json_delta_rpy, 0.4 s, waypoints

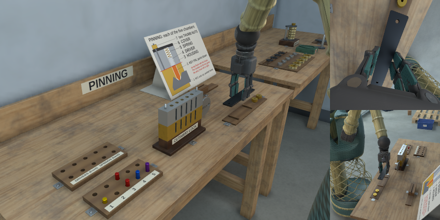R 393 -677 101, 0 -1 -100, -94 34 0, 38. Camera 303 390 564, 31 -83 -46, -94 -35 -1

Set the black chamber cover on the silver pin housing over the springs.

{"arm": {"position": {"x": 74.9, "y": 107.5, "z": 93.8}, "rotation": {"roll": 0.1, "pitch": 0.1, "yaw": 0.0}, "grip": 0.25}}
